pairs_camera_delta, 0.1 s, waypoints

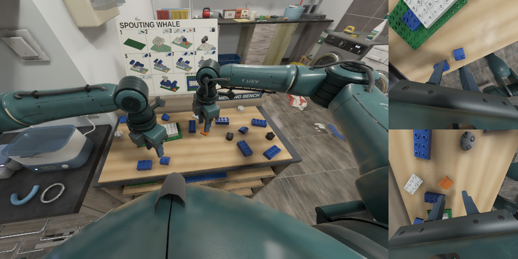R 39 -18 520, -1 66 75, 41 69 -60, 41. L -131 67 430, 0 67 74, 82 42 -38, 41. Base. Head -7 48. Camera 461, 0 -67 -74

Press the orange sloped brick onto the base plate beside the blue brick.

R: position x=+85 y=+0 z=+0 rotation rx=-0.1 ry=-1.6 rz=-2.6 | L: position x=+47 y=-29 z=+26 rotation rx=+0.2 ry=+0.1 rz=+0.0 | base forward=+0 left=+0 turn_left=+0.0 | head pan=+0.8 tilt=-0.5
